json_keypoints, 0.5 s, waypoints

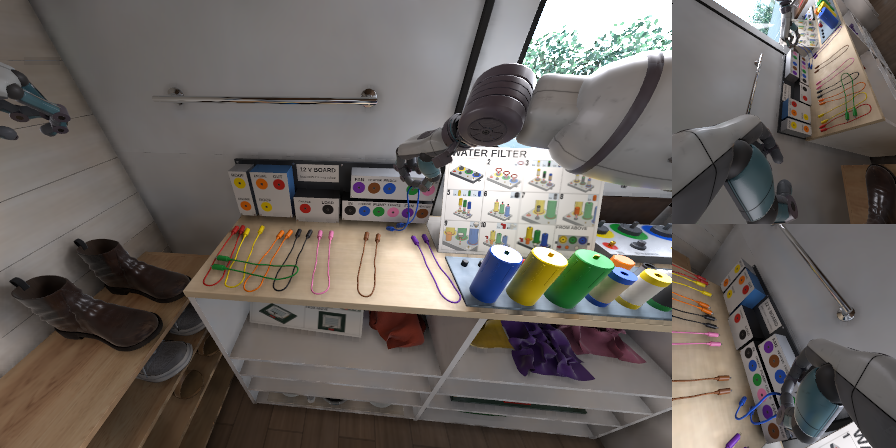R 783 -200 202, 29 -20 -94, 83 54 14, 0, tips 24 51 134, 28 67 135, 8 56 78. L 694 554 346, 44 25 -86, -51 86 0, 16, tips 24 -33 133, 26 -84 135, 9 -54 93. Base. Head 0 35. Camera 264 0 452, 81 0 -58, 0 -100 0
{"right": {"points": [748.1, -176.1, 314.6, 774.7, -205.3, 200.8, 791.3, -194.5, 203.7], "thumb": [24.0, 50.9, 134.2], "index": [28.0, 67.4, 135.1], "middle": [8.4, 56.3, 78.2]}, "left": {"points": [641.8, 523.3, 449.8, 685.3, 569.3, 346.2, 703.6, 538.3, 346.4], "thumb": [24.1, -32.6, 133.5], "index": [25.7, -83.7, 135.1], "middle": [8.6, -54.2, 92.5]}, "base": [0.0, 0.0, 0.000], "head": [-0.002, 0.619]}

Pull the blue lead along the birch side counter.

{"right": {"points": [776.7, -167.6, 340.3, 821.7, -198.9, 233.1, 837.7, -188.1, 238.5], "thumb": [24.7, 58.0, 130.2], "index": [28.8, 62.4, 132.2], "middle": [8.5, 56.3, 78.1]}, "left": {"points": [641.5, 523.5, 449.8, 685.1, 569.3, 346.2, 703.2, 538.6, 346.4], "thumb": [24.3, -32.9, 133.3], "index": [25.9, -83.3, 135.4], "middle": [8.6, -54.5, 91.8]}}
